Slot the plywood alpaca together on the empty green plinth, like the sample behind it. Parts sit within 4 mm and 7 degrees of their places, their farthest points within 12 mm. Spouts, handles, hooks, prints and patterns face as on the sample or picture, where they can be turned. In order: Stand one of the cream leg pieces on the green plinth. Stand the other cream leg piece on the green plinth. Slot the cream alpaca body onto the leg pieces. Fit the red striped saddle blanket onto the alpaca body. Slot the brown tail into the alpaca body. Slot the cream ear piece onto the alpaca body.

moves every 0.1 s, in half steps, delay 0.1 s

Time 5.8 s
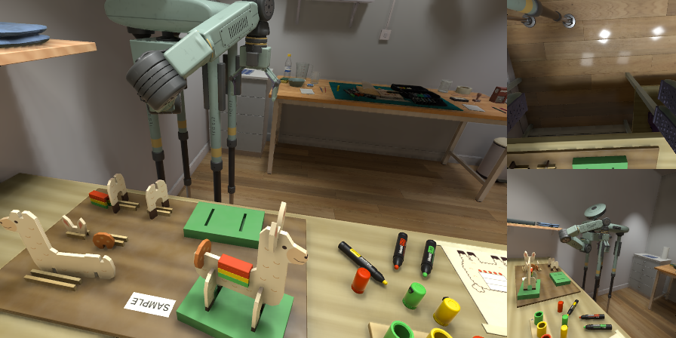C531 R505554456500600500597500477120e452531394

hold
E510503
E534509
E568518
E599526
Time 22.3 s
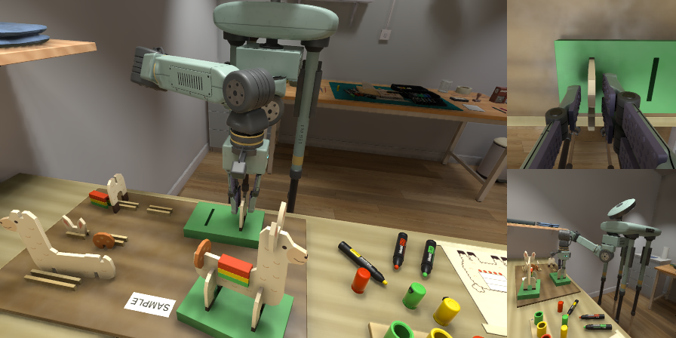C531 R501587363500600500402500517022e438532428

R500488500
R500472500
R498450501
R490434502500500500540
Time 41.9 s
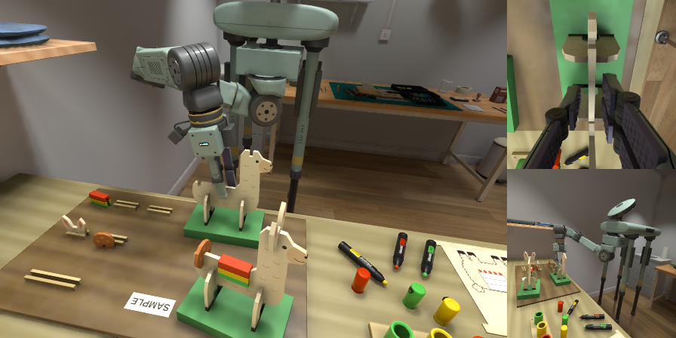C531 R489577365520598497517499599023e431534443

R444470511503504512500e501484519
R420498516505506517500
R400516520504506522500
R393524523505506524500
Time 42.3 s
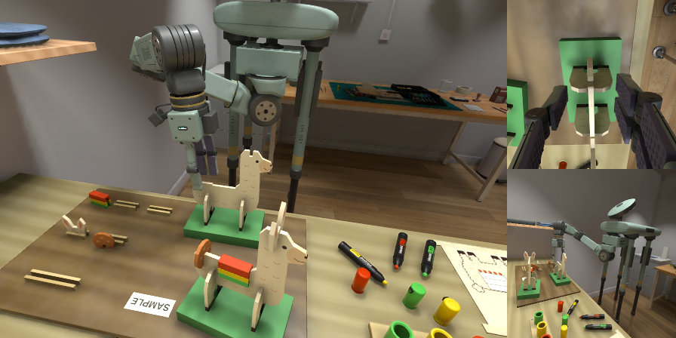C531 R475573368509600498521500598054e432530448

R391526523505508524500
R387526523506508526500
R391524523508508525500
R388526522508508525500e498500527
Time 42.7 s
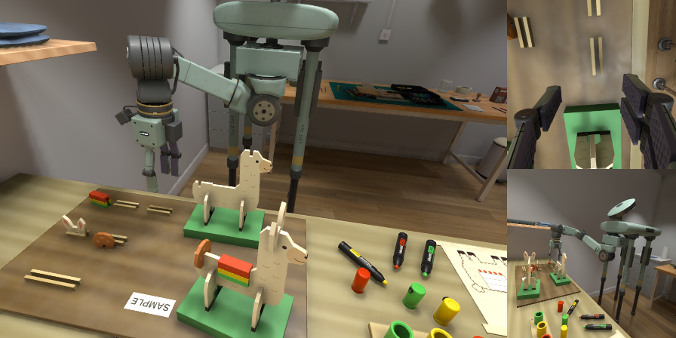C531 R451578373492600502526500597062e431529457

R390526521506508526500e497504520
R391526523506508526500
R399524522507506523500
R407524519508506520500
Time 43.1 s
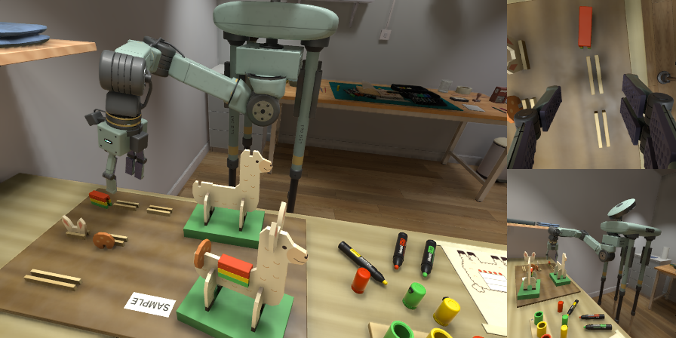C531 R427584378475596509532500595062e430529462

R426524514505504517500
R443522509503504514500
R465520505502502510500
R484516502
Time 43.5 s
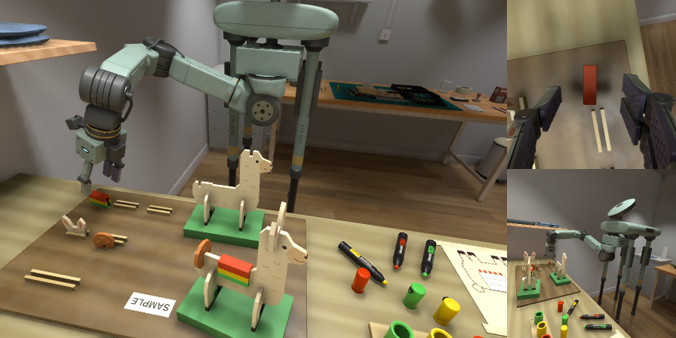C531 R412588381465593513535500594062e430529463

R494510502501500502500
hold
hold
R502510499500500500471
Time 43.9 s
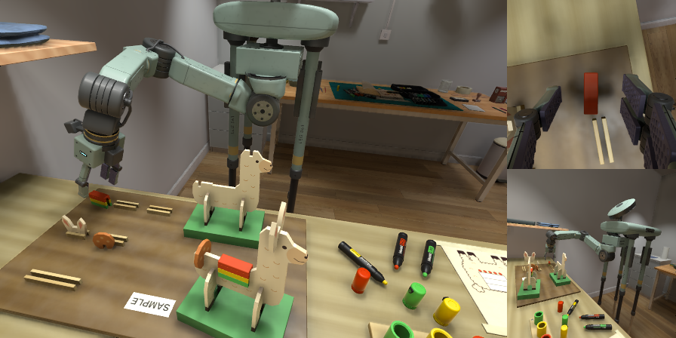C531 R411590382463592514535500594062e430530463

R502522499
R499534498
R499540498
R500532500500498500500
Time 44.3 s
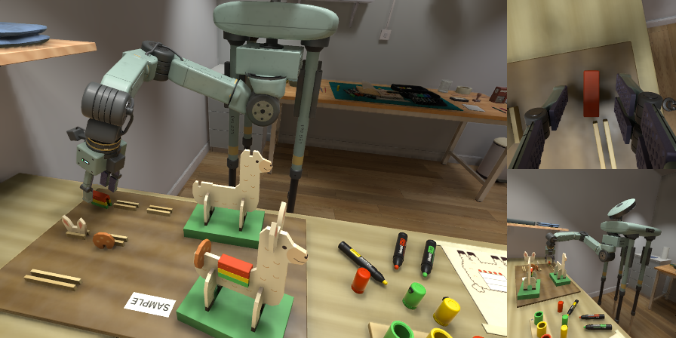C531 R411596381463592514535500594045e429532463

R500522500
hold
hold
R500500500500500500467
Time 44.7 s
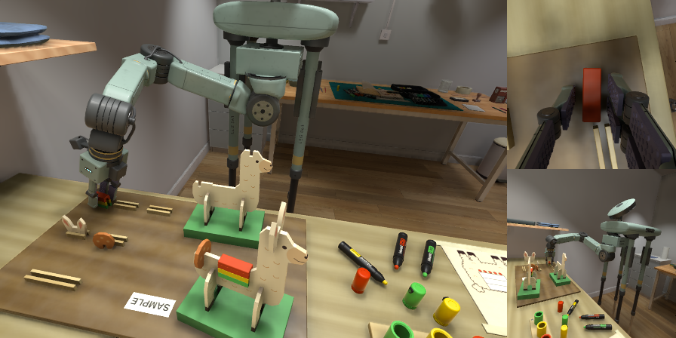C531 R411600381463592514535500594033e428534463

hold
hold
hold
hold
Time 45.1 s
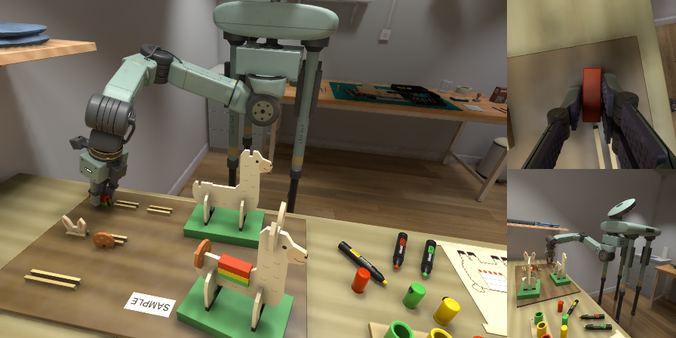C531 R411600381463592514535500594017e428534463

hold
hold
hold
hold
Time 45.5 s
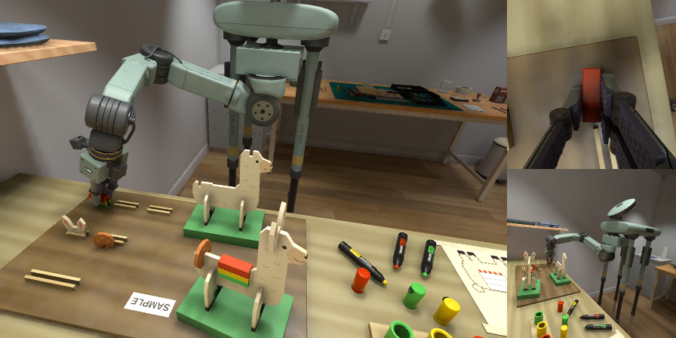C531 R411600381463592514535500594016e428534463

hold
R500486500
R504470499500496500500
R520454496500476500500
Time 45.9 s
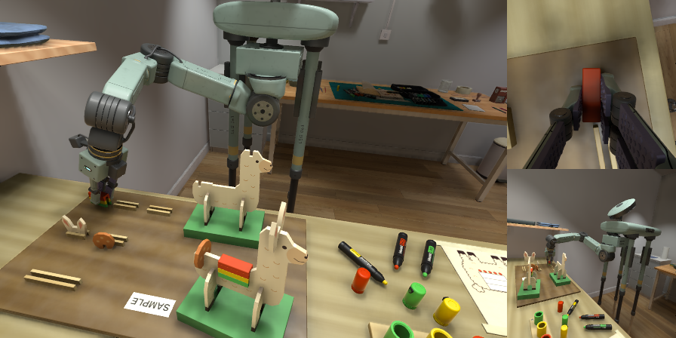C531 R411598381463592514534500594016e429534463

R538448492500452500500
R555450487500428500500
R569460484500412500500e502502549
R578464480500402500500
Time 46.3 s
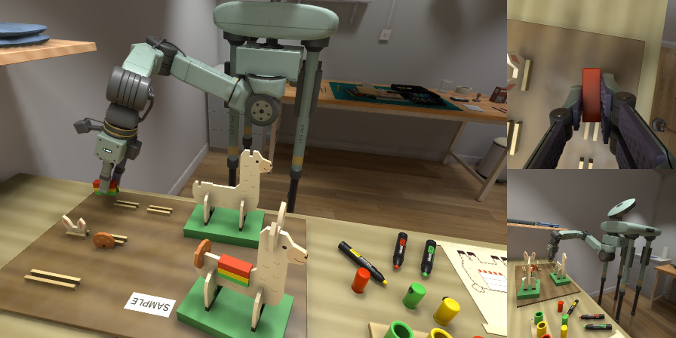C531 R421587379461592497493500600016e430529469

R578464480501402497500
R578464480501402497500
R579464482499402498500
R579464482500402500500
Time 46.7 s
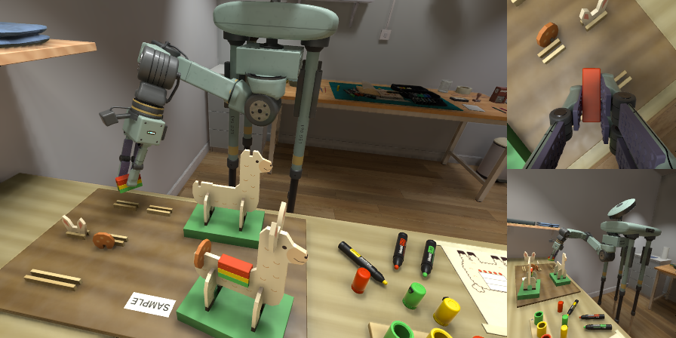C531 R438579375472592472428499569016e430533478

R579464482500402500500
R581464481501402497500
R581462483501400497500e482548460
R580464484500402500500
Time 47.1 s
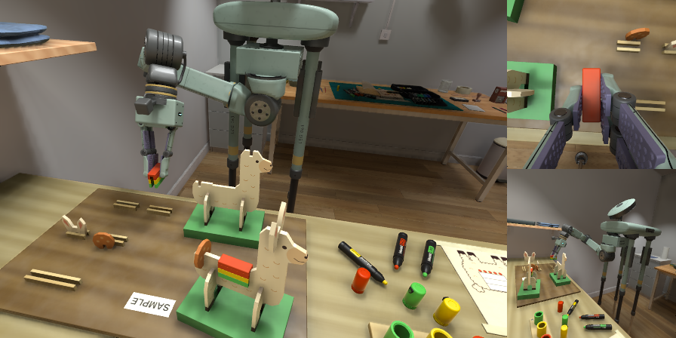C531 R455571371498592461400499502016e427541478

R578466485500404500500
R580464484500402500500
R578466485500404500500
R576472485500406500500
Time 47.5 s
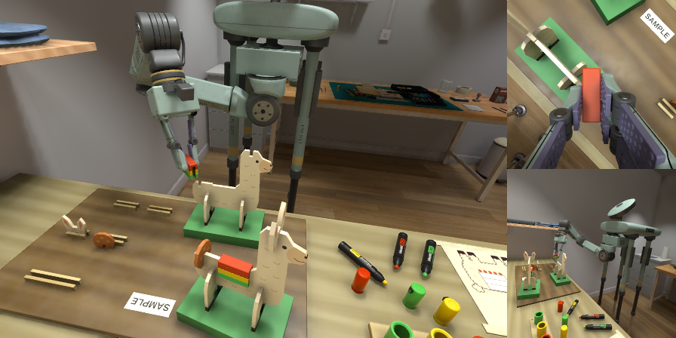C531 R472563368525592470424499435016e425547463

R572482487500410500500
R557502491500428500500e514506426
R541520495500450500500e510498460
R523526498500472500500e504496488
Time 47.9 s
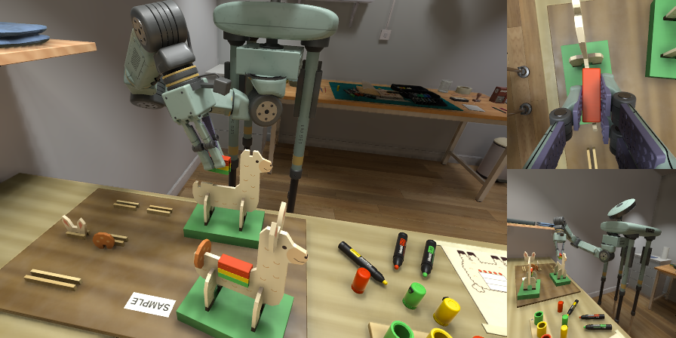C531 R486561366537592489474499403016e427549443

R508522499499488498500e499506498
R500514500e498510501
R500506500500500500500e499502503
hold
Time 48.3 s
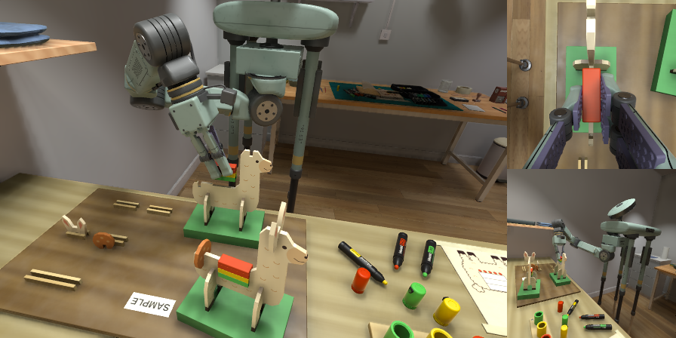C531 R488565366539592492483499401016e428550442

hold
R500508500
R502516499498502501500
R502518499
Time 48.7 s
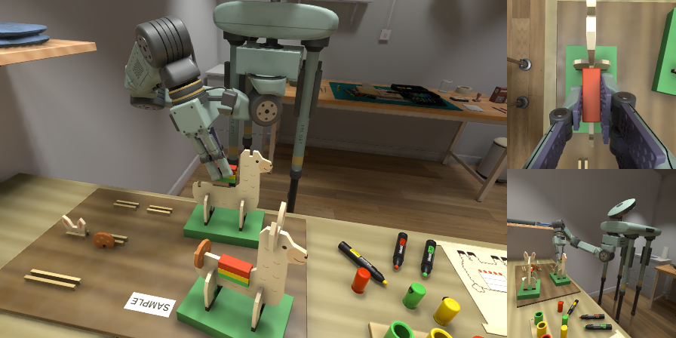C531 R488566366538592492483499401016e428550442

R500516500
R499514498
R500514500
R500514500
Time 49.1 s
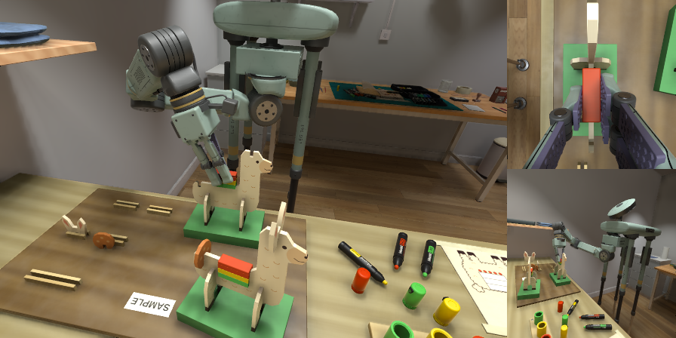C531 R489570365538592492482498402016e427552443

R500510500
R500506500
hold
hold
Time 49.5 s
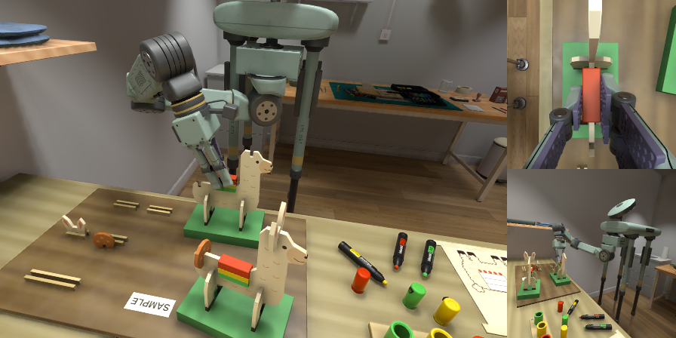C531 R489572365538592491482498402016e427553443

hold
R500506500
R500512500
R500518500
R500520500
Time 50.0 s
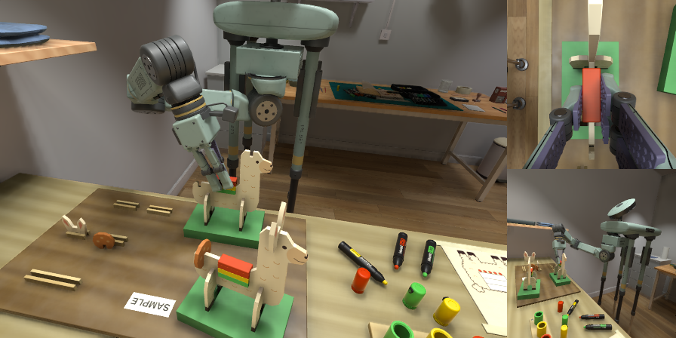C531 R489574365538592491482498402016e427554443

R500518500
R500514500
R498512501
R497512499503500501500
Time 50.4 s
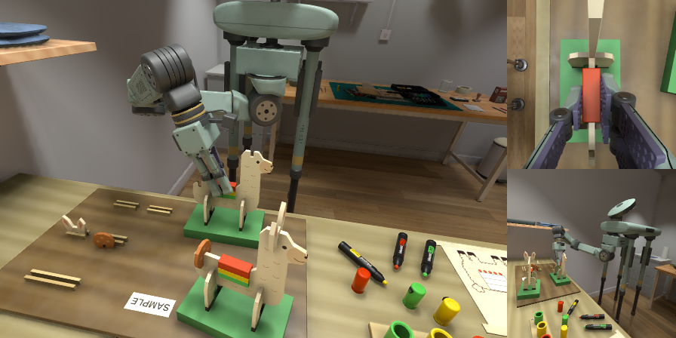C531 R489577365539592491482498402016e426557444

hold
hold
R500504500
R500502500502500499517
R500500500
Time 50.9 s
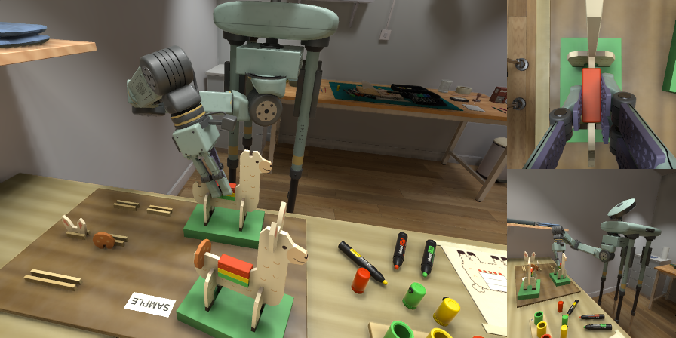C531 R488577365539592492482499402016e426557444

hold
hold
hold
hold
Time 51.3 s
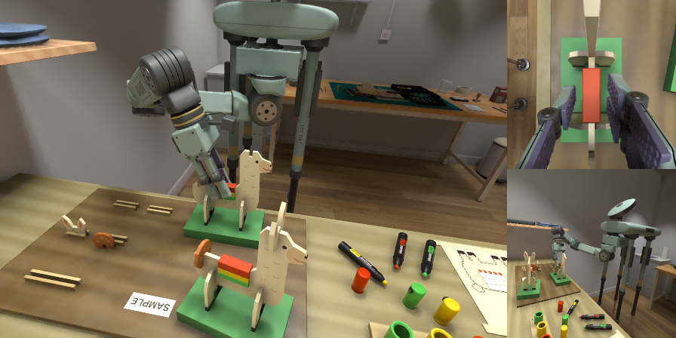C531 R488577365539592493482500402033e426557444

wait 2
R500488500
R497474499
R492454497499500503500
R480440493500498504529
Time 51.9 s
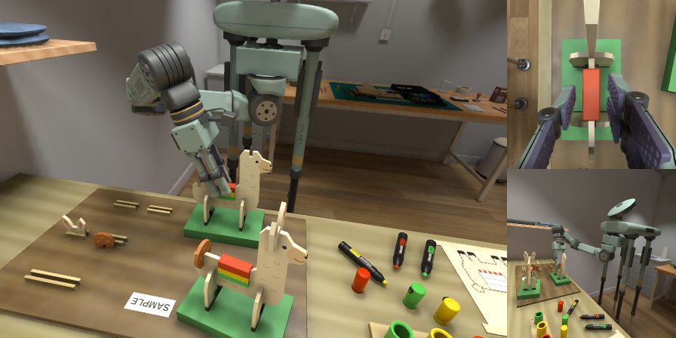C531 R488574365539592493482500402033e427555443

R456454487502496510500e510452492
R434480481503492514500e510444503
R414512473502492516500e510442513
R400534470503490518500e508458510
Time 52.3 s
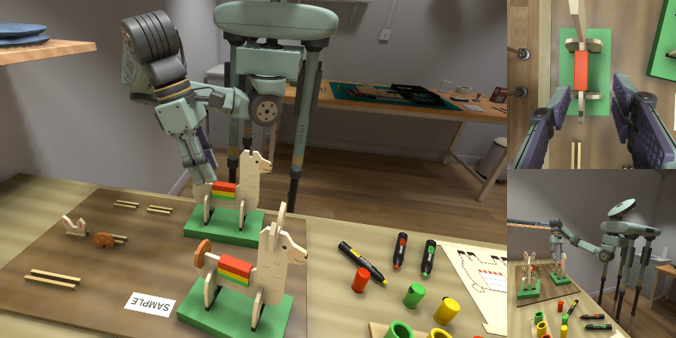C531 R479566363533594495485500401047e428545442

R398546471502490521500
R395550468502490521500
R400548468502490521500
R400548468500490522500
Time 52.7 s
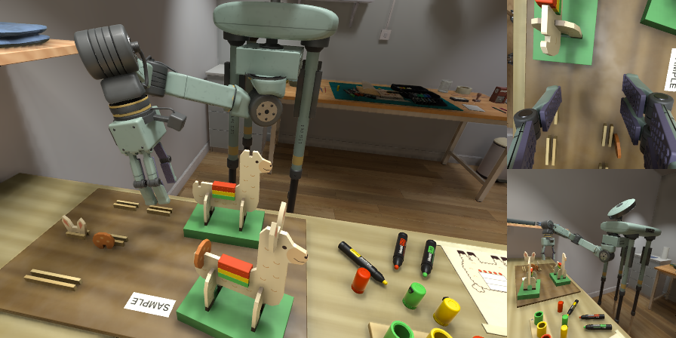C531 R457574356520598499493500400062e430541442

R405548471499492520500
R413546474499492520500
R429542478500492517500
R450534483498494511500
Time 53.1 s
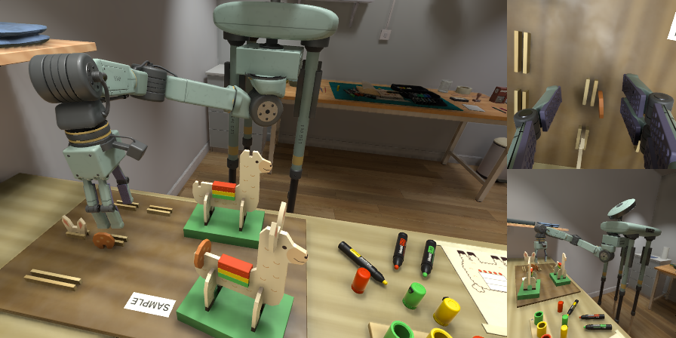C531 R437584350506600500499500400062e430543438

R470528488498498507500
R484520493500500504500
R495512498
hold
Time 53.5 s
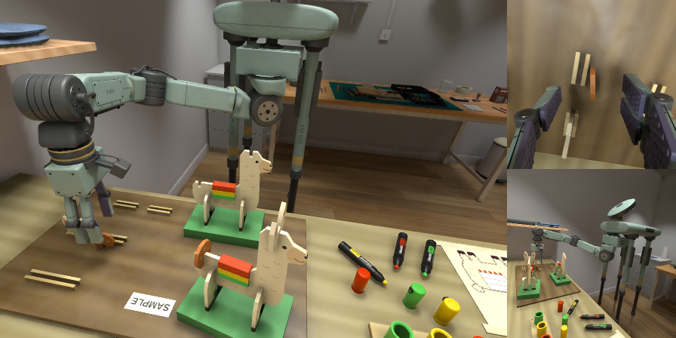C531 R429590347501600500502500400062e430545436

hold
hold
R500514500500500500460
R500528500
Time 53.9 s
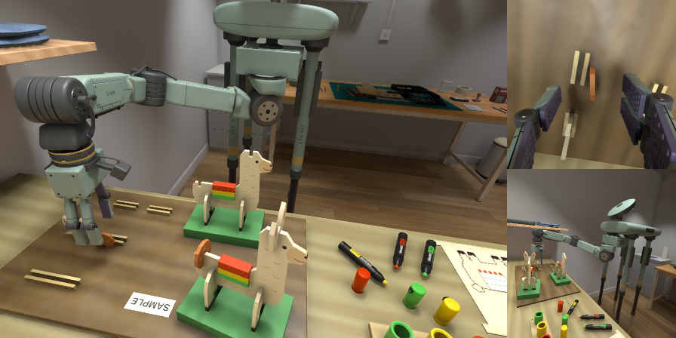C531 R429590347500600500502500400062e430545436

R499532498
R500526500
R502516499
hold
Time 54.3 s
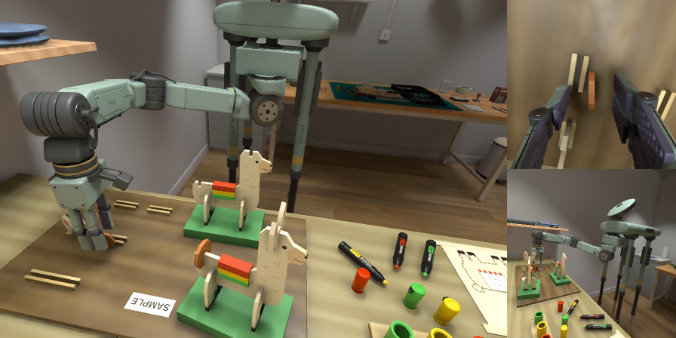C531 R429596347500600500502500400040e430548436

R500500500
R500498500500500500478
hold
R500500500
